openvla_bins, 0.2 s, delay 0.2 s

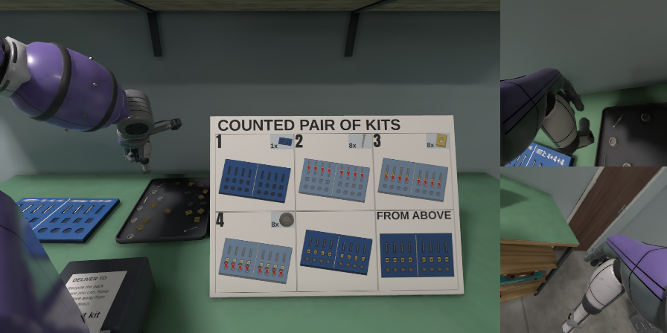R 424 219 -148, 12 83 55, 69 -47 55, 96, tips 15 -12 123, 21 106 124, 4 106 125, -13 107 122. L -289 5 644, -8 84 54, 56 49 -67, 6, tips 17 -32 106, 18 -62 108, 6 -44 74, -10 -40 66. Base. Head 45 27. Camera 369, 0 -89 -45

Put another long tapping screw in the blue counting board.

128 128 128 128 128 128 255 128 128 128 128 128 128 128 128 128 128 128 128 129 136 132 128 124 126 15 128 128 128 128 128 128 128 128 128 128 128 128 128 128 128 128 128
